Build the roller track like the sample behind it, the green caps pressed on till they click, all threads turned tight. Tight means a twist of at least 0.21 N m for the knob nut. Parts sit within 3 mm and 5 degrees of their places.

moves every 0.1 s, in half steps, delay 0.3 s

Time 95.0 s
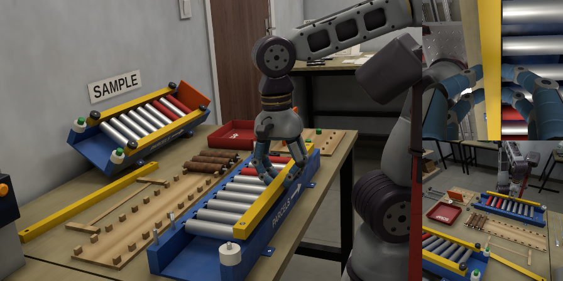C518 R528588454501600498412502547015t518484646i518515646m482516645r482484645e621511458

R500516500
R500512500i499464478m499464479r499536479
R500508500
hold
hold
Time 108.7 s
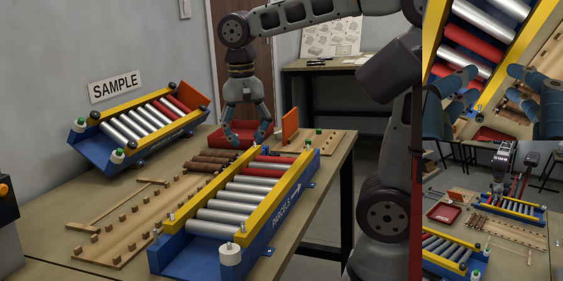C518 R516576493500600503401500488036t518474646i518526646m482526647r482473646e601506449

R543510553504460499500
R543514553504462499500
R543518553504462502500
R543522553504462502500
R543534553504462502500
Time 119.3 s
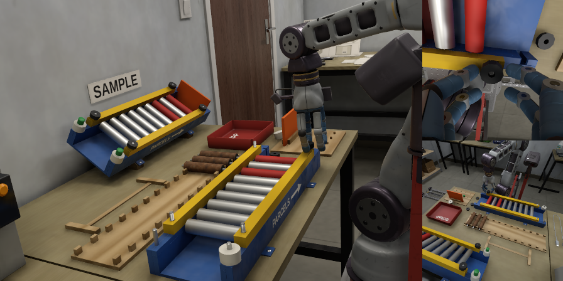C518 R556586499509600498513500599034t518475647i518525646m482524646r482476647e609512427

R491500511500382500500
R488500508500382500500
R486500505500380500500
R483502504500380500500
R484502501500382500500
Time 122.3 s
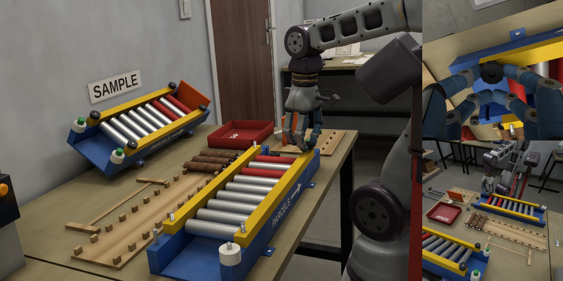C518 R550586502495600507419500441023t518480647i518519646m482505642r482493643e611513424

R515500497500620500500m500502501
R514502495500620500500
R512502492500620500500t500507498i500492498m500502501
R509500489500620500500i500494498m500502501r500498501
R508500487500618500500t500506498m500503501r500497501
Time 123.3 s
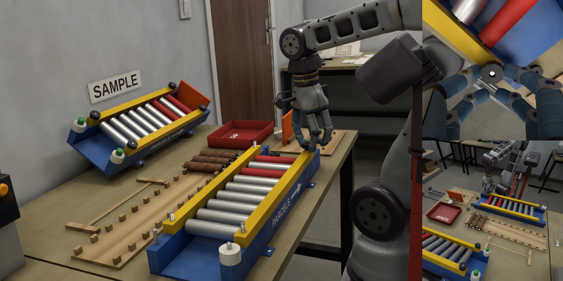C518 R556587500510600500489501599024t518480647i518520646m482512645r482487645e609512427

R491502490500620500500t500507498i500492498m500498499r500502499
R489500491500620500500
R486500493499620498500i500493498
R485502496499618498500
R484502498500616500500
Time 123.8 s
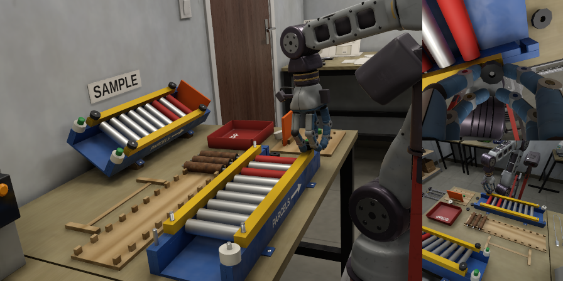C518 R554587496505600492581501559024t518480647i518520646m482511645r482488644e608512426

R488500501502608499500i500493498
R489500502500594500500m500501500r500499500
R492502503500570500500
R495502503500546500500t501505498i500495498
R500500500500510500500t500502499i500498499m500499500r500501500
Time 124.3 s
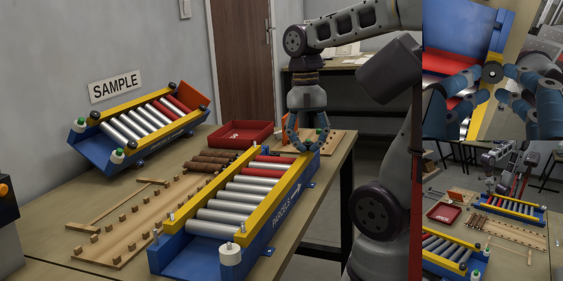C518 R551587495497600491593500464024t518480647i518520646m482510644r482488644e608512425

R503500498500478500500t500499500i500501500m500499500r500501500
R508500497500446500500m500501500r500499500
R509500496500422500500t500499500i500501500
R513500498500402500500t500499500i500501500m500502500r500498500
R514500500500390500500t500497500i500503500m500504500r500496500
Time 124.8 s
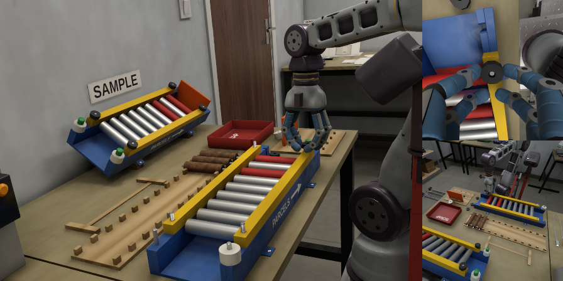C518 R550587496495600492587500451026t518479647i518521646m482510644r482488644e608512425

R514500503500382500500t500495500i500505500m500509501r500492501
R513500505500380500500t500497499i500504500m500510502r500491502
R513500508500382500500t500500499i500501500m500509502r500493502
R511500512500382500500r500495501
R509500513500382500500r500497501
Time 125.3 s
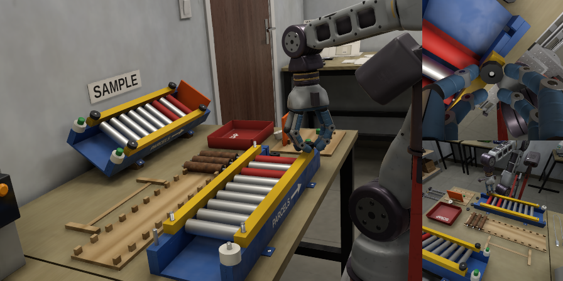C518 R554587496503600491592500539034t518474647i518525646m482517645r482482645e608512427

R506500516500380500500
R503500515500380500500m500501500
R498500516500382500500
R495500513500382500500
R492500513500382500500
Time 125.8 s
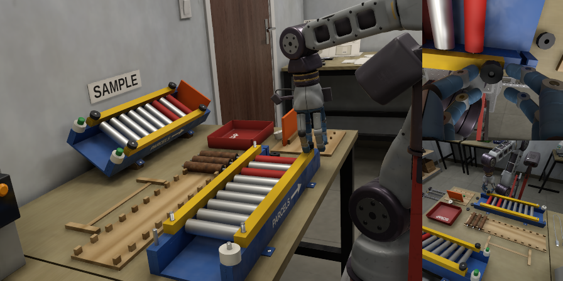C518 R556587499509600498513501599034t518475646i518525646m482524646r482476647e609512427

R491500511500380500500
R488500511500380500500
R487500506500382500500
R485500503500382500500
R486500500500382500500
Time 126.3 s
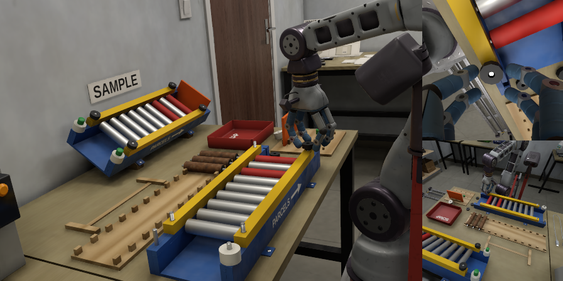C518 R554587503506600507420501561034t518475646i518525646m482524646r482476647e611512426

R484500498500380500500
R487498495500380500500
R487498492500382500500
R488500489500382500500
R491500487498382501500
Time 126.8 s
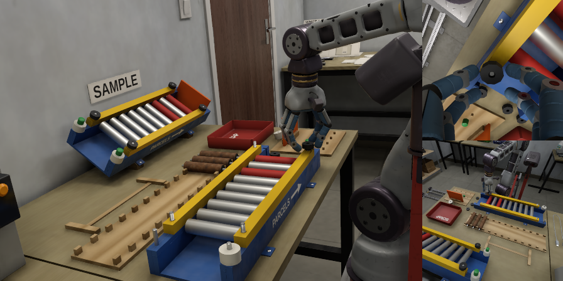C518 R550587503497600508408501462034t518475646i518525646m482524646r482476647e611513424

R497500488498392501500
R498500489500408500500t500501500i500499500m500499500r500502500
R499500491500430500500t500504500i500495500m500496500r500505500
R500500493500452500500t500504500
R501500497500476500500t500504500i500495500m500496500r500505500
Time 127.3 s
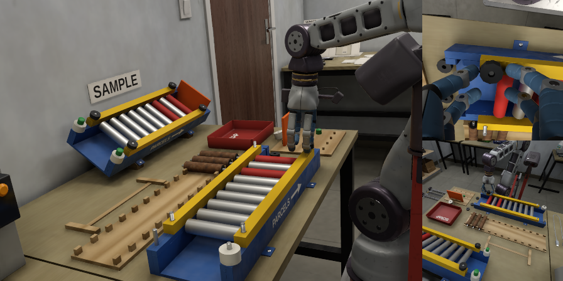C518 R548586500491600501481500402034t518475646i518525646m482524646r482476647e610513424

Rt501500500i500499500m500499500r500501500
R500500500500498500500t500510497i500485495m500486495r500515495
Rt500520491i500471486m500473487r500528486
Rt500526488i500464481m500467482r500533481
R500500500500504500500t500522490i500469485m500482491r500518490
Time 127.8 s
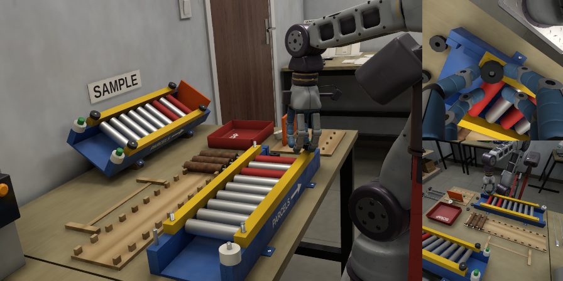C518 R548586499491600499510500401027t519478647i518521647m482520646r482481647e609513424

R499500503500516500500t500522491i500470486m500485493r500515493
R501498504500532500500t500520492i500472487m500486494r500514494
R500500507500556500500i500473488m500488494r500512494
R501500509500578500500t500518494i500475490m500489496r500511495
R503500512500598500500t500516494i500477491m500491496r500509496
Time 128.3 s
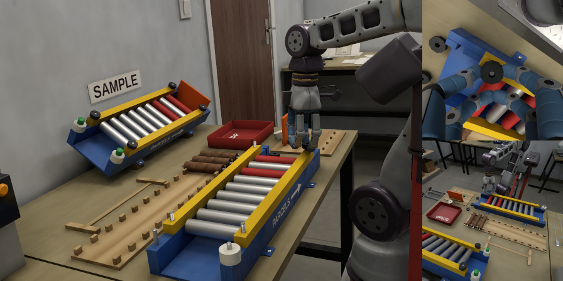C518 R548587499491600499504500400022t518481646i518519646m482506641r482495641e610513424

R506500513500610500500t500515495i500479492m500493497r500507497
R509500513500616500500t500513495i500481493m500495498r500505498
R511500509500618500500t500512496i500483494m500497499r500503499
R514500507500620500500t500511497i500485495m500498500r500502499
R515500504500620500500t500510497i500486496m500499500r500501500
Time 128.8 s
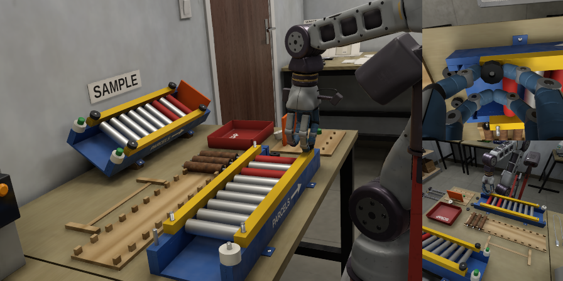C518 R549587502493600506433500426022t518480646i518519646m482506642r482495642e611513424

R516500502500620500500t500509497i500487496m500501500r500500499
R513500498500620500500t500508497i500489496m500502500r500498500
R514500495500620500500t500506498i500491497m500503501r500497501
R513500494499618498500m500503501r500497501
R510500491499618498500t500509497i500489496m500499500r500500501
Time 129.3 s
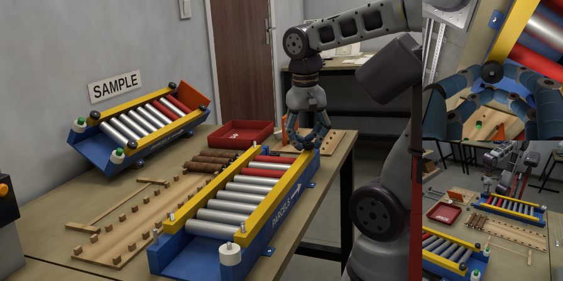C518 R553586503502600509402500521023t518480647i518519647m482508643r482494643e611513425

R508502487500620500500t500510497i500488496r500502499
R507500486502620499500t500511496i500487495m500496498r500504498
R504500485500620500500i500487496r500503499
R500500486500620500500t500509497i500488496m500499500r500501500
R497500485500620500500
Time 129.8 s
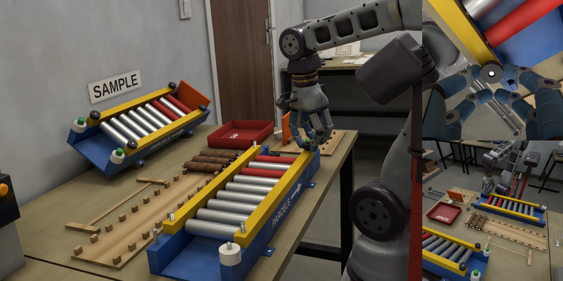C518 R556587501509600502469501595023t518479647i518519646m482509643r482492643e610512427

R493500486500618500500
R489500488500618500500i500489496m500501500r500499500
R489500491500618500500t501508497
R487500492500620500500i500490496
R485500496500620500500
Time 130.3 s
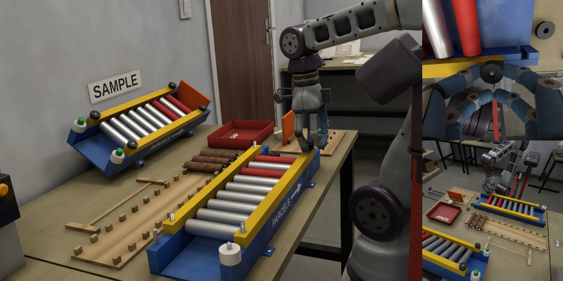C518 R555587497507600493567501574023t518480647i518519646m482508643r482493643e608512427

R484500498500618500500t500510497i500488496m500499500r500501500
R487500502500606500500t500510497i500485496m500497499r500503499
R489500502500592500500t500511496i500484494m500496498r500504498
R492500503500570500500i500485495m500497499
R495500503500546500500t500508497i500489496m500499499r500501499
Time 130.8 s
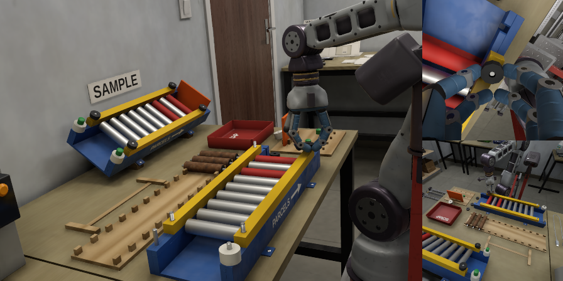C518 R551587495498600490598500480023t519480646i518519646m482509643r482493643e608512425

R498500501500510500500t500503499i500496499m500499500r500500501
R502500499500478500500t500499500i500501500m500501500r500499500
R507500496500446500500r500499500
R509500496500422500500t500499500i500501500m500502500r500499500
R513500498500402500500t500499500r500498500
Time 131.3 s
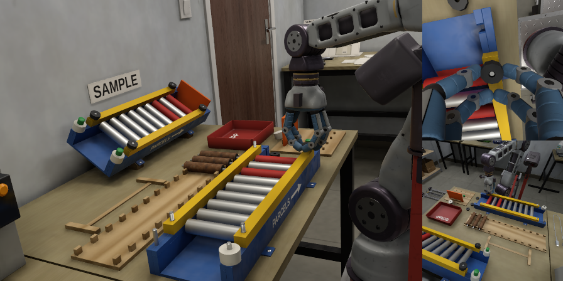C518 R550587496495600492583500444024t519479646i518520646m482508643r482493643e608512425

R516500502500390500500t500497500i500503500m500504501r500496501
R515500504500382500500t500495500i500504500m500509502r500491502
R513500505500380500500m500511503r500487503
R513500508500382500500t500499500i500501500m500510503r500488503
R511500509500382500500t500501500m500507502
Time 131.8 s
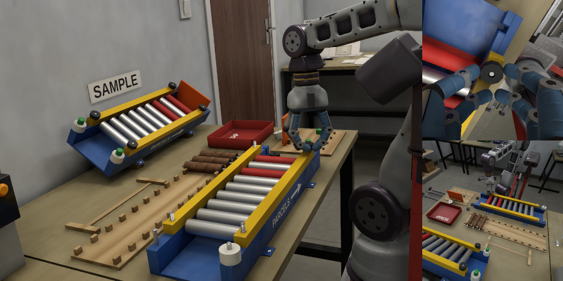C518 R553587495501600490598500518030t519476647i518523647m482511643r482490643e608512426

R508500512500382500500t500502500m500505501r500495501
R506500516500382500500
R501500516500382500500
R498500516500380500500
R496500515500380500500
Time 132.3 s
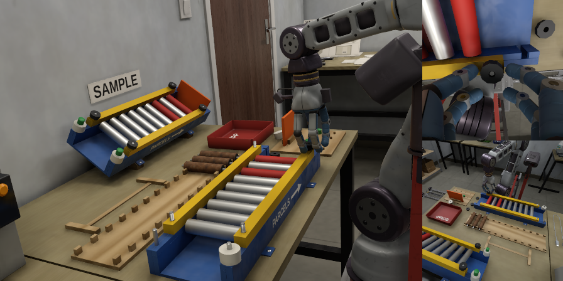C518 R556587498509600496533501594034t519475647i518525647m482523646r482477646e609512427

R493500514500382500500
R491500511500382500500
R488500508500382500500
R487500506500382500500
R483500504500382500500
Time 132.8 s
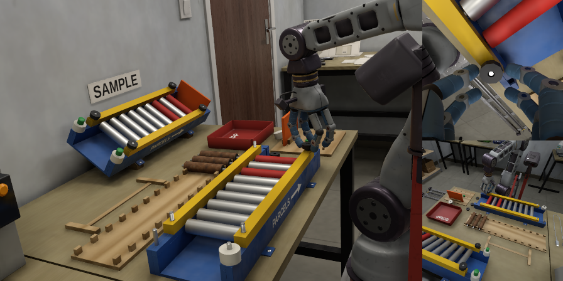C518 R555587502508600505435501576033t519475647i518525647m482524646r482476646e611512427

R484498501500380500500
R486498497500380500500
R487500495500382500500
R487500492500382500500
R488500489498382501500
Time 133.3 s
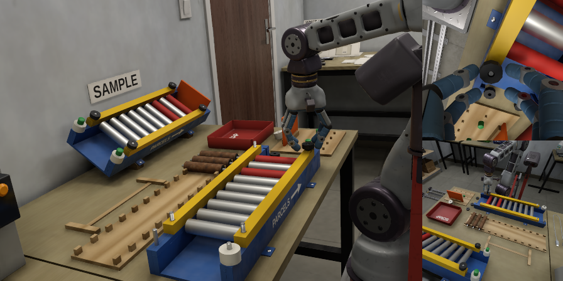C518 R551586503499600509402501482033t519475647i518525647m482524646r482476646e611513425

R491500487498382501500
R495500489500392500500
R498500489500408500500t500502500i500498500m500499500r500501500
R499500491500430500500t500505500i500495500m500495500r500504500
R500500493500452500500t500505500i500495500
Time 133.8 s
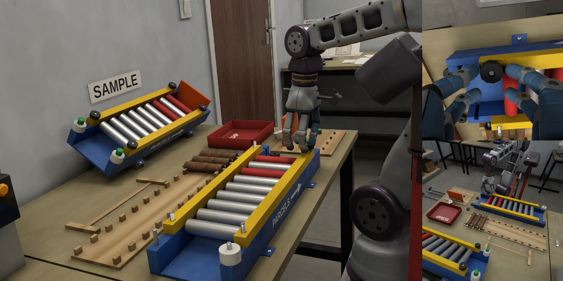C518 R548587500492600503465500407033t519475647i518525647m482524646r482476646e610513424

R501500497500474500500t500502500i500495500m500495500r500504500
Rt500505499i500493498m500494499r500506499
Rt500516494i500479491m500481492r500519492
Rt500524489i500467483m500470484r500530485
R500500500500504500500t500521491i500470486m500478489r500522489
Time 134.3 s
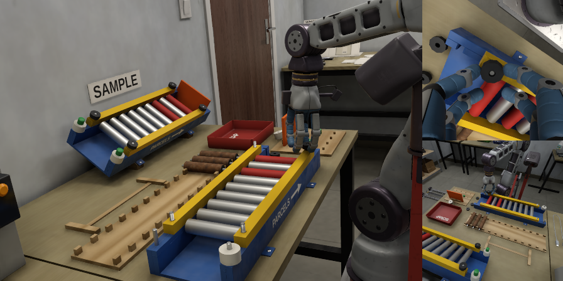C518 R548587499491600499510500401026t519478647i518521647m482519646r482480646e609513424

R501498502500516500500t500520492i500472488m500488495r500512495
R501498504500532500500t500518493i500475490m500491497r500509497
R502500506500556500500t500516494i500477491m500493498r500507498
R501500509500578500500t500514495i500480492m500495498r500505498
R505498511500598500500t500513496i500482494m500497499r500503499
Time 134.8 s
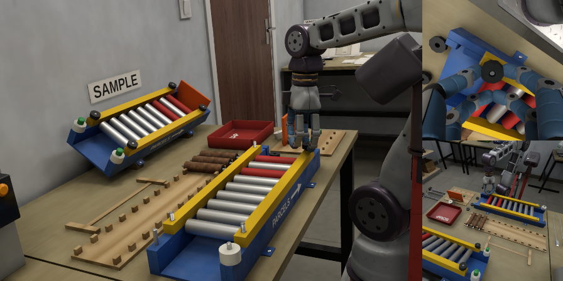C518 R548587499491600499503500400022t519481646i518519646m482505641r482494641e609513424

R506500513500610500500t500512497i500484495m500499500r500501500
R511500512500616500500t500511497i500486496m500501501r500499501
R511500509500618500500t500509497i500488496m500503501r500497501
R513500505500620500500t500507497i500491497m500505501r500495501
R514500503499620498500t500505498i500493498m500506502r500494502
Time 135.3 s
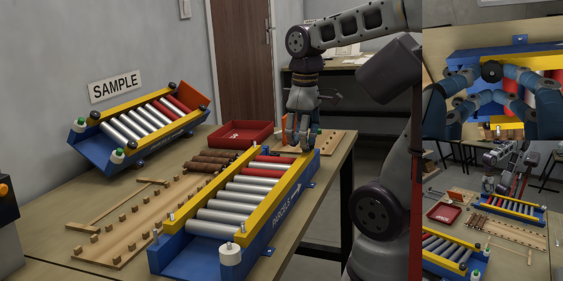C518 R549587502493600506432500427023t518480647i518519647m482506643r482493643e611513424

R516500502500620500500i500494498m500506502r500494502
R514500500500620500500t500508498i500492498m500501501r500499501
R514500495500620500500t500510497i500488496m500496498r500504498
R512500492500618500500t500511496i500486495m500494497r500507497
R509500489500618500500i500487496m500496498r500505498
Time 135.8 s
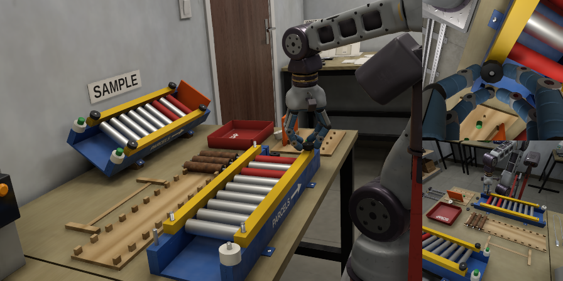C518 R553587503502600509402500522024t518479647i518520647m482513645r482486645e611513425

R508500487500620500500t500510497i500489496m500499500r500501500
R505500487500620500500t500509497m500501501r500499501
R502500484500620500500i500490497r500498501
R499500484500620500500m500502501r500498501
R495500486500620500500t501508498i499491498r500498501
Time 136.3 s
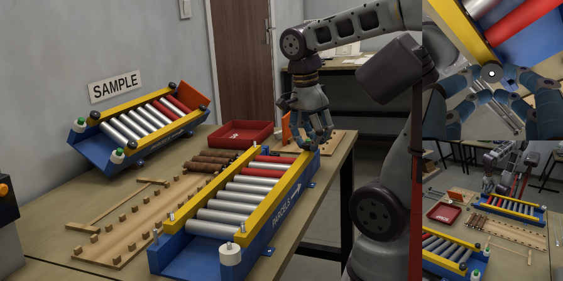C518 R556587501509600502470501595024t518480647i518519647m482508643r482492643e610512427

R494500487500618500500m500502501r500498501
R491500490500618500500t501507498i499492498r500498501
R489500491500618500500i499493498m500502501r500497501
R486500493500620500500t500506498i499494498m500503501r500497501
R485500496500620500500t500505498i499495498m500504501r500496501
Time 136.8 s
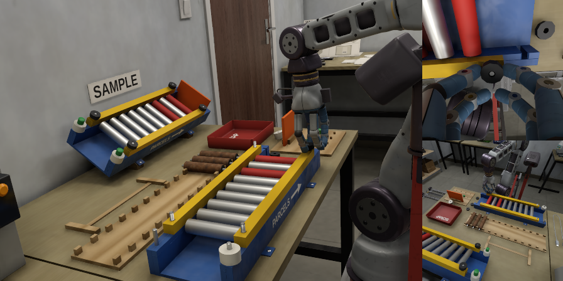C518 R555587497507600493567500574024t519479647i518520647m482511644r482489644e608512427

R484500498500618500500i499495498
R487500502500606500500i499494498r500499500
R488500503500592500500t500508498i499490497m500497499r500504499
R493500504500570500500t500511496i499485495m500492497r500508497
R495500503500546500500t500509497i499488496m500493497r500506497
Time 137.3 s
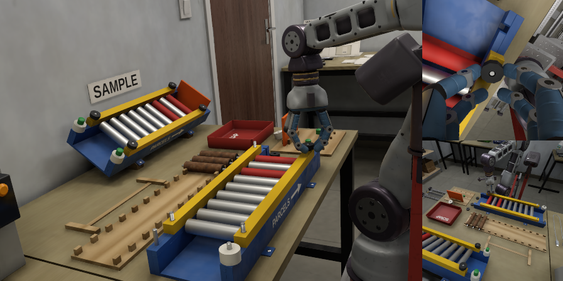C518 R551587495498600490598500480025t518479647i518520647m482514645r482485646e608512426

R500500500500510500500t500503499i500496499m500501500r500499500
R503500498500476500500t500499500i500501500m500506502r500494502
R508500497500444500500t500499500i500501500m500507502r500493502
R509500496500420500500t500499500i500502500m500505501
R513500498500400500500t500498500i500502500m500504501r500496501
